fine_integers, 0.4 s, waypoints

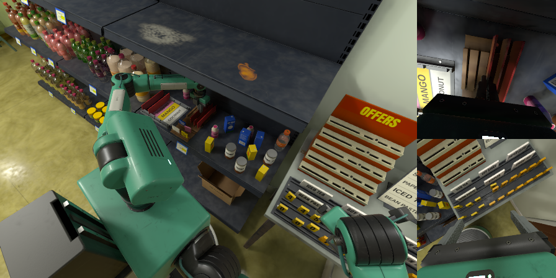R 357 -409 372, 41 -9 -91, -21 -98 0, 110. L 614 385 49, 0 0 -100, 15 -99 0, 3. Base. Camera 39 -248 916, 43 41 -81, 71 -70 2
35731,-40949,37171,30085,-3175,6588,11000,61379,38461,4917,31288,2429,-53,284,0,0,0

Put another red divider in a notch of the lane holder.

35709,-40957,37173,30092,-3178,6590,11000,61156,40454,7132,31285,2428,-35,0,0,-6,-1
